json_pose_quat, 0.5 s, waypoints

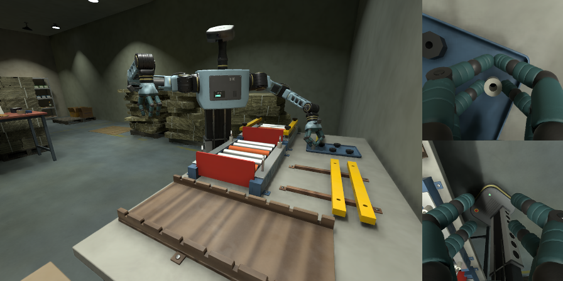R 332 -419 261, 0 0 -100, -78 -63 0, 39, tips 19 -28 131, 19 28 131, -19 28 131, -19 -28 131. L 328 478 33, 48 -14 -87, -29 -96 -1, 0, tips 19 8 128, 19 -6 127, -19 -15 131, -19 17 131. Base. Camera 1243 -313 379, -94 18 -28, 20 98 -3
{"right": {"position": [0.332, -0.419, 0.261], "rotation": [0.001, -0.903, 0.429, -0.001], "gripper": 0.039, "thumb": [0.019, -0.028, 0.131], "index": [0.019, 0.028, 0.131], "middle": [-0.019, 0.028, 0.131], "ring": [-0.019, -0.028, 0.131]}, "left": {"position": [0.328, 0.478, 0.033], "rotation": [0.036, 0.955, -0.145, 0.255], "gripper": 0.000, "thumb": [0.019, 0.008, 0.128], "index": [0.019, -0.006, 0.127], "middle": [-0.019, -0.015, 0.131], "ring": [-0.019, 0.017, 0.131]}, "base": [0.000, 0.000, 0.000]}

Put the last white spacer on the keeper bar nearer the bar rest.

{"left": {"position": [0.346, 0.450, 0.117], "thumb": [0.019, 0.007, 0.128], "index": [0.019, -0.004, 0.126], "middle": [-0.019, -0.002, 0.126], "ring": [-0.019, 0.005, 0.126]}}
